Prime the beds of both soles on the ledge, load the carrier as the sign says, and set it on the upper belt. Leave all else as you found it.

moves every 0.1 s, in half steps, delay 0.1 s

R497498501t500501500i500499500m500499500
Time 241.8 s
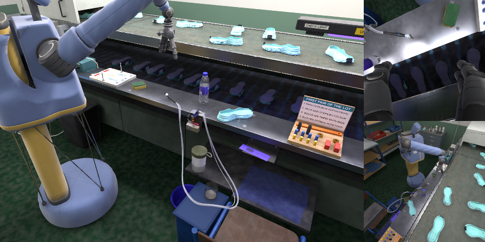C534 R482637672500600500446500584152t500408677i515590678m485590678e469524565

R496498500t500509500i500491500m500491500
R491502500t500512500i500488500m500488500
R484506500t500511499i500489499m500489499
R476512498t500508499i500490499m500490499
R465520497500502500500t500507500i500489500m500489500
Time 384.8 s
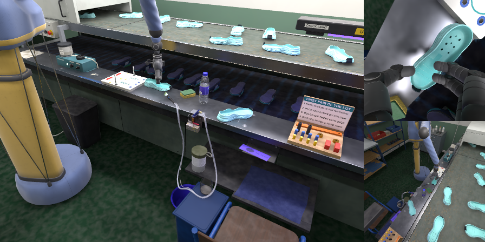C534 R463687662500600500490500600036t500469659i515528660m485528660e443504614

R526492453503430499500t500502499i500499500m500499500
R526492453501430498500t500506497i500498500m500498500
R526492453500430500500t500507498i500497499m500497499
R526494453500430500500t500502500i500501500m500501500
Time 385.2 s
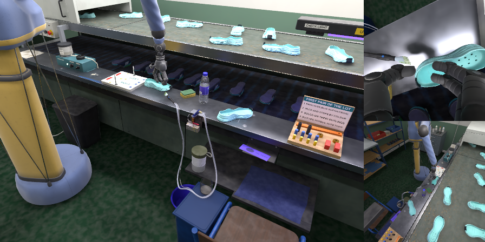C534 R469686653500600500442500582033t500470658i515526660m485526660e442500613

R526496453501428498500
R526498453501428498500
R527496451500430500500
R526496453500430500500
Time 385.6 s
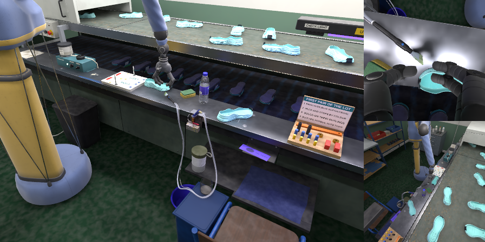C534 R475686643500600500409500542031t500473658i515526660m485526660e442497613

R526498453500430500500
R526498453501432498500
R522498455503436499500
R521498461501442498500e503516504
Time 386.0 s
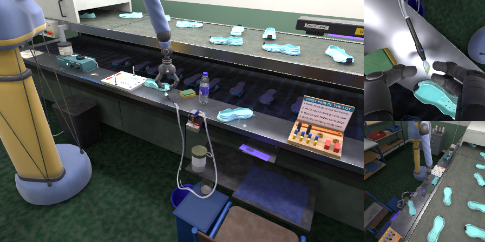C534 R481686633500600500400500491031t500473658i515526660m485526660e442496614

R515500467500452500500e502518501
R511502476500464500500
R507508483500478500500
R501510494500490500500
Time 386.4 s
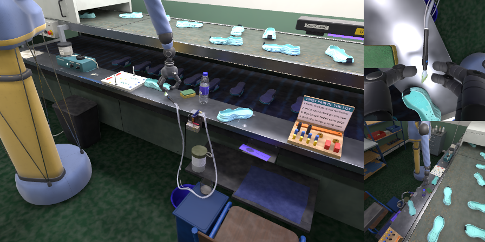C534 R485686626499600500410499457031t500473658i515526660m485526660e442497614

R498508499
hold
hold
hold
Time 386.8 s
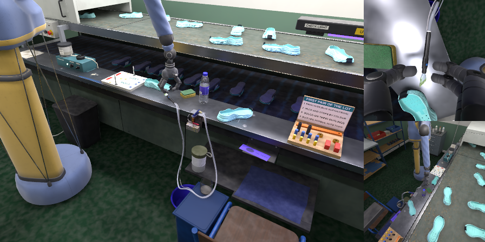C534 R485688626499600500412499453031t500473658i515526660m485526660e443499615

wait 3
R500496500
hold
hold
R497498501
hold
R496498498
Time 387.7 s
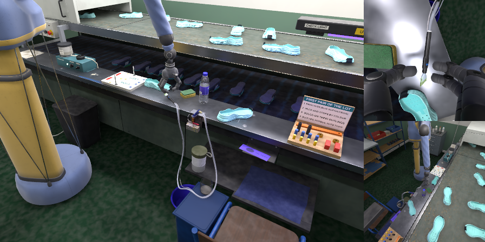C534 R485688626499600500412499453031t500473658i515526660m485526660e443499615

R490502497
R481510494501502498500
R466522491501504498500
R459530487501506498500
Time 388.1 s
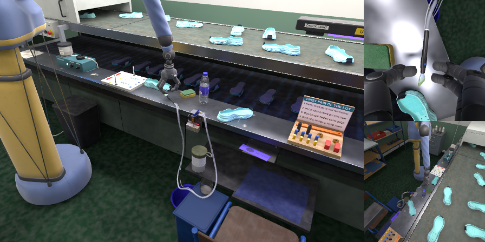C534 R483690625500600500411500454031t500472658i515526660m485526660e443500615

R461532488500506500500
R469528490500504500500
R482522495
R492516498
